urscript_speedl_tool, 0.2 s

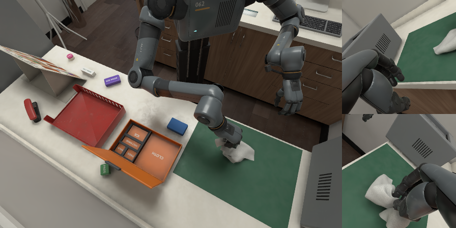R 195 655 215, 0 100 -1, 93 0 -37, 0, tips 17 45 121, 25 60 125, 6 59 124, -13 54 121. L 459 672 357, 1 98 -18, -12 18 98, 32, tips 17 -23 123, 26 -71 125, 6 -71 124, -15 -71 121. Base. Camera 800, -5 89 45, 100 5 0

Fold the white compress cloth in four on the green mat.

speedl(in_tool([0.043, -0.052, 0.024, -0.03, 0.03, 0.11]), a=5) # right
rq_move(255) # right
set_thumb([0.000, 0.000, 0.000]) # right
set_index([0.000, 0.000, 0.000]) # right
set_middle([0.000, 0.000, 0.000]) # right
set_ring([0.000, 0.000, 0.000]) # right
speedl(in_tool([0.000, 0.000, 0.000, 0.00, 0.00, 0.00]), a=5) # left
rq_move(170) # left
set_thumb([0.000, 0.000, 0.000]) # left
set_index([0.000, 0.000, 0.000]) # left
set_middle([0.000, 0.000, 0.000]) # left
set_ring([0.000, 0.000, 0.000]) # left
set_base([0.000, 0.000, 0.00])
